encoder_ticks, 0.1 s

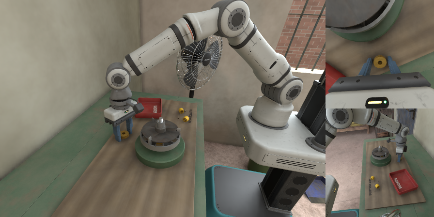R joints -26 48 74 0 58 -131, 647 294 24, 0 1 -100, 38 93 1, 46. Torso joints 397. Camera 416 734 413, 17 -85 -50, -98 -22 3
1747,2589,2892,2052,2709,552,46,397

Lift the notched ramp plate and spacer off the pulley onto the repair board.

1747,2588,2891,2053,2711,552,46,397
